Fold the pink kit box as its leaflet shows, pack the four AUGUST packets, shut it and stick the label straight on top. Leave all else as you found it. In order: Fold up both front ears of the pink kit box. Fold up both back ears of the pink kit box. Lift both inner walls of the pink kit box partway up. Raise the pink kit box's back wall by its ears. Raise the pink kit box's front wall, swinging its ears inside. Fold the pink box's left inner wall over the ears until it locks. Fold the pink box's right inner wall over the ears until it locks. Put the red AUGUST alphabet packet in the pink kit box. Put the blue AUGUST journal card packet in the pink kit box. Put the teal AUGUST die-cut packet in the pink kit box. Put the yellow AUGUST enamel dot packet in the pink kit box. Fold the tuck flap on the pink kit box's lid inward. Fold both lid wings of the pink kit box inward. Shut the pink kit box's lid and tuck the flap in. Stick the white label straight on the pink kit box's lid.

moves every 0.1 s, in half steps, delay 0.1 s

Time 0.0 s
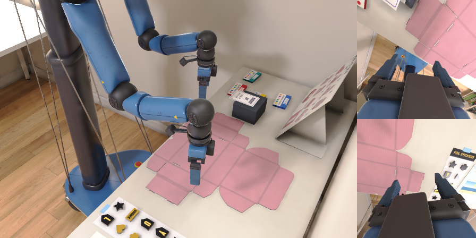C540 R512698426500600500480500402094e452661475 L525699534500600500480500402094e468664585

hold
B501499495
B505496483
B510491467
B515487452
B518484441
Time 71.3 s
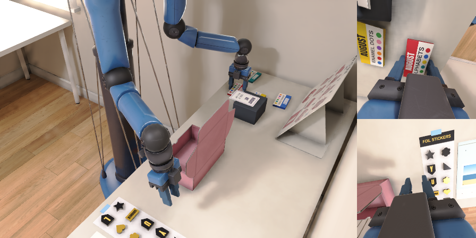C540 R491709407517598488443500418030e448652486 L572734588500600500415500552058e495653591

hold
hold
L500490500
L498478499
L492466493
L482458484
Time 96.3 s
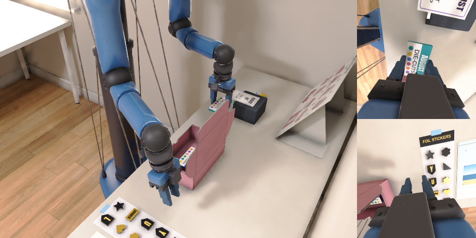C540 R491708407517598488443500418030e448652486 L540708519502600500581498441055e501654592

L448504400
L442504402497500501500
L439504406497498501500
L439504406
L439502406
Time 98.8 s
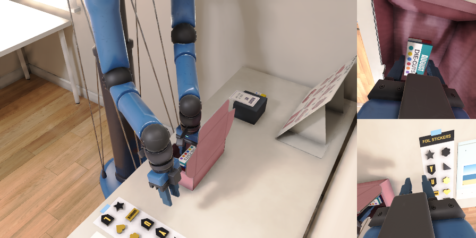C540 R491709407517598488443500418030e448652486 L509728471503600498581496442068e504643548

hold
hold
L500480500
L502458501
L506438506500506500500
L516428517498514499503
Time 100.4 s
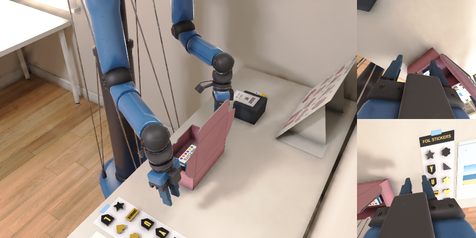C540 R491708407517598488443500418030e448652486 L540710505499599483500483401072e504654586

L572500583491568495500
L571498583491566495500
L572498585494566494500
L572498585494568494500
L572498585493568496500
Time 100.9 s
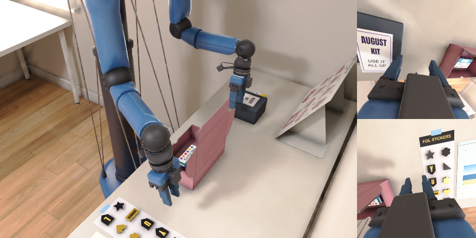C540 R491708407517598488443500418030e448652486 L560710528490597477441476423072e502654590

L572498583493566496500
L572498583494566494500
L566498577494562494500
L552500560495548496500
L535500542499532497500
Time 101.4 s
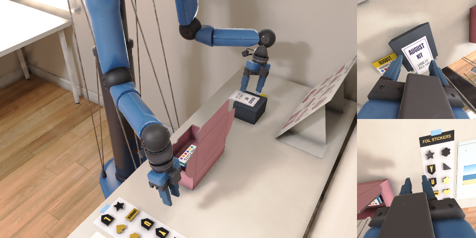C540 R491709407517598488443500418030e448652486 L579709550481596478407475474072e513653587

L518498522501516498500
hold
hold
hold
hold
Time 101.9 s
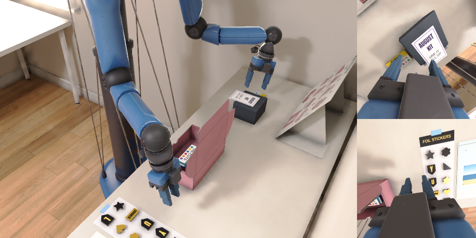C540 R491709407517598488443500418030e448652486 L584709556479596480404476488072e518652586

B494498499
B487495498
B485494497
hold
hold
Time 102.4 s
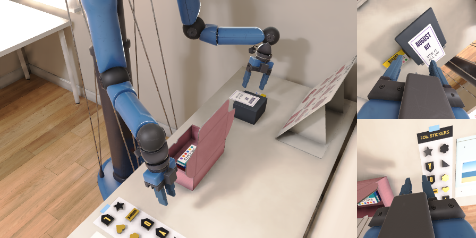C540 R487709408517598488442500418030e443652487 L580710556479596480404476488072e514652587

hold
hold
R509502499
hold
hold
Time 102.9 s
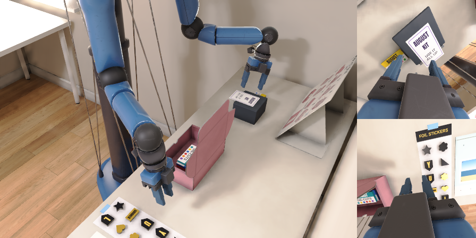C540 R487709407517598488442500418030e443652487 L580710556479596481404476488072e514652587

hold
hold
hold
L513502510496508499500
L525500527490518497500
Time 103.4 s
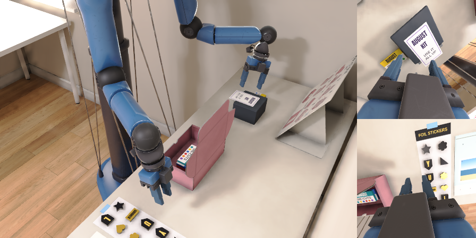C540 R485708408517598488442500418030e442652487 L579709556479596480403477488072e514652587

L537498543485532493500
L547498559480544490500
L556498568476550488500
L561500572474552488500
L560500571476550488500
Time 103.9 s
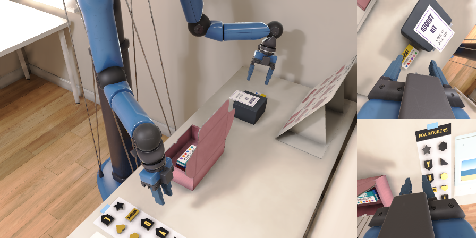C540 R486709408517598488442500418030e442652487 L590709569478593472404484523072e524650590

L553500565478546489500
L541498549484536491500
L527498534490524493500
L512498516495514496500
hold
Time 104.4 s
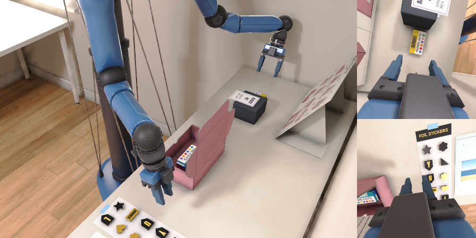C540 R486709408517598488442500418030e442652487 L603709584473590465419499558072e540643596

hold
hold
L495514494
L491530489
L485548481500498500500
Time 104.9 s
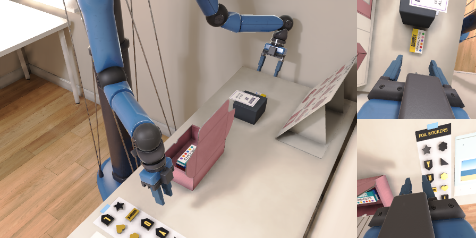C540 R486709408517598488442500418030e442652487 L603710584473590465420500560072e541643596

L481562475501496498494
L477566472
L479562474
L483552480
L488540484500498500500
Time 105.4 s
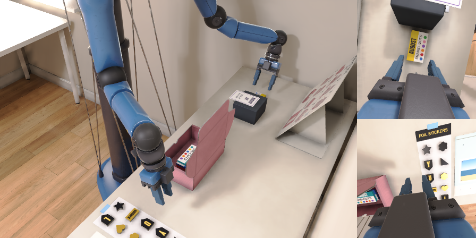C540 R486709408517598488442500418030e442652487 L598726578474590464419500559066e539644594

L493528489
L495516494
L497506497
hold
L500500500
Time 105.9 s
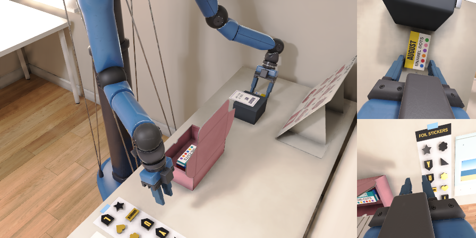C540 R486709408517598488442500418030e442652487 L596733575474590464419500558066e540643593

L500500500500500500485
hold
hold
hold
hold
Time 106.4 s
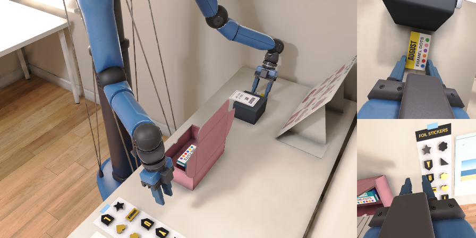C540 R486709408517598488442500418030e442652487 L596733575474590464419500558053e540643593

hold
L503490505
L506478508
L512458516
L518438524
L523422532
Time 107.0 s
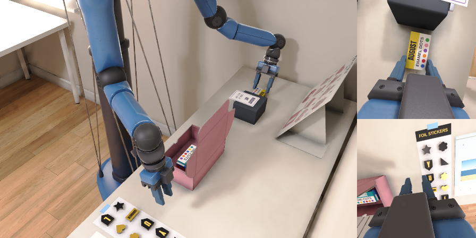C540 R486709408517598488442500418030e442652487 L598726577474590464419500558053e539644594

L523416534
L519430527
L513452519
L508474509
hold
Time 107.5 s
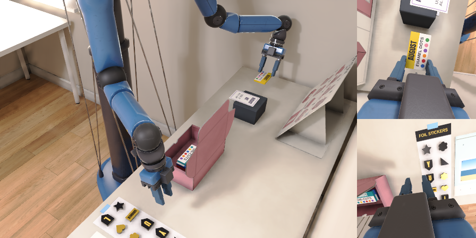C540 R486709408517598488442500418030e442652487 L603709584474590464419500558053e539643596

L500500500
hold
L498500499
L488500486
L474500469
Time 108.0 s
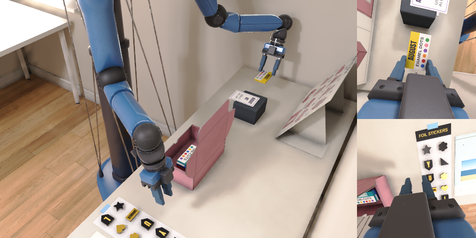C540 R486709408517598488442500418030e442652487 L603709584474590464419500558053e539643596

L458498447
L442498430
L433500420
L429500417
L430498415498500499500
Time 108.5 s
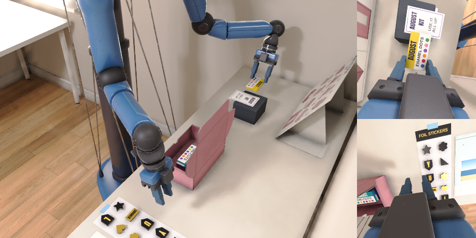C540 R486709408517598488442500418030e442652487 L588709567474590465419500558053e526649591

L430498415
L432500416
L432500416
L430500415498498499500
L430500415
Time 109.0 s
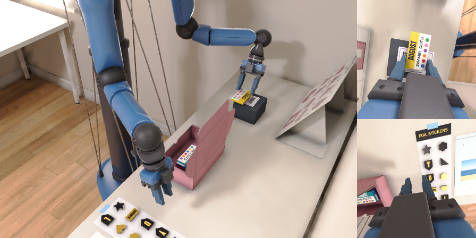C540 R486709408517598488442500418030e442652487 L569708544475590464419500558053e509653588

L430500415
L432498416498500499500
L432498416
L432500416
L433500414
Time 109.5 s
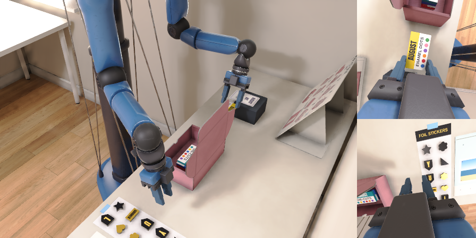C540 R486709408517598488442500418030e442652487 L549708521476590464418501558053e500654590

L433498414
L431498413498500499500
L431498413
L433500414498498499500
L433500414
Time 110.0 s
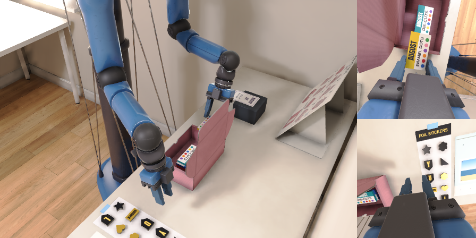C540 R486709408517598488442500418030e442652487 L530708498477590464418502558053e500654587

L436498417
L440498423498500499500
L452500439
L469500459
L486498479
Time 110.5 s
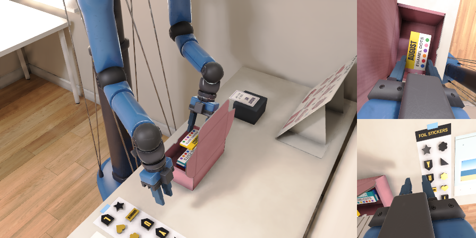C540 R486709407517598488442500418030e442652487 L514708479477590463418503557053e502652577

hold
hold
hold
L500514500
L500532500
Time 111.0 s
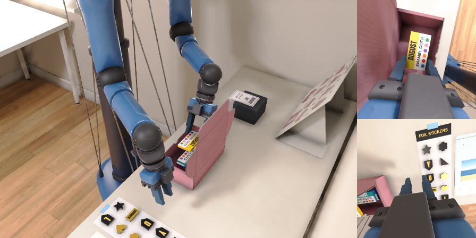C540 R486709408517598488442500418030e442652487 L513709477477590462418503557053e502652575

L497546501
L499552502
L499548502
L499538502
L499526502
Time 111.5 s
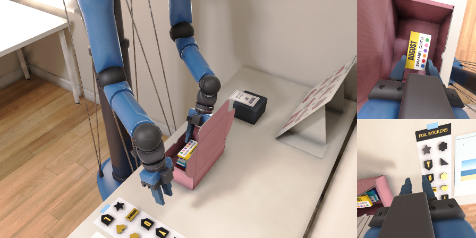C540 R486709408517598488442500418030e442652487 L513721477477590463418503557053e503652574

L500514500500500500514
L500506500
hold
hold
hold
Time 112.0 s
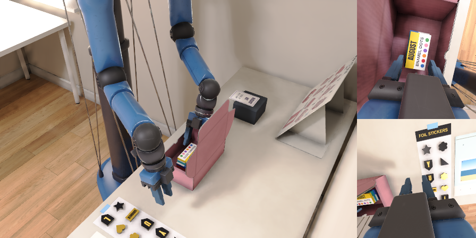C540 R486709408517598488442500418030e442652487 L513724477477590462418503557067e503652573

hold
R496496520500500500506 L500480500
R489492543500498500500 L502456501501500498513
R482488572499496497500 L508430509500498494500
R476486595499496497500 L514412521500496485500
R477484608499496497500 L525404535501492475500
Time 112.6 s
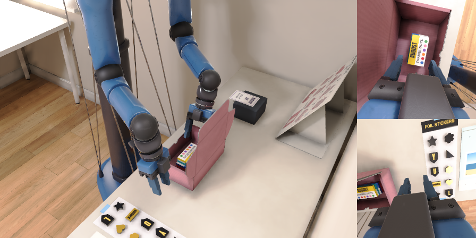C540 R483707419518598488444500417036e439653496 L514713478481591462417506556078e502652576

R483486608499494497500 L536404545504490468500
R507496599499494497500 L543404551506488462500
R534506584499496497500 L545404552504488459500
R562516570499496497500 L547404550504488459500
R578520558499494497500 L547404550504486459500
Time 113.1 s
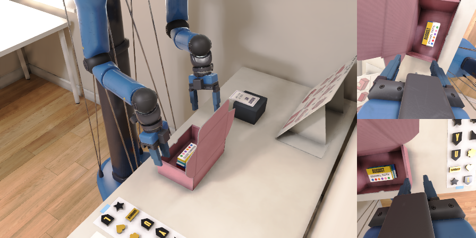C540 R486706446520597487447499415036e426652516 L524686491515592464419532548080e499654586

R568518544501496498500 L545404552504486459500
R547514529501498498500 L541410549506488462500
R525506514 L532430539505492470500
R509502505 L521452526502494480500
L511474512501496490500
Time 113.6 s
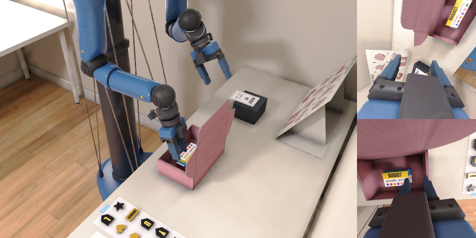C540 R499709454522597486449499414036e424652512 L535664503547583470428555542080e498654590

L503492503
hold
hold
hold
B496496499
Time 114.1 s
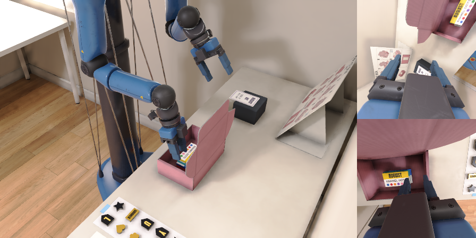C540 R499709454522597487449500414036e424652512 L536662504549582471429557541080e498654590

B490490496
B484483494
B478477492
B473472490
B470469489
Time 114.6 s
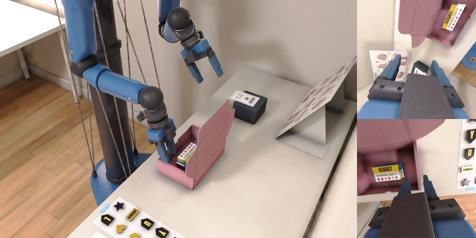C540 R486709451521597486448499415036e414652511 L524662501548582470430557543080e489654587

B470468488
B470469489
B473472490
B476476491
B481481492
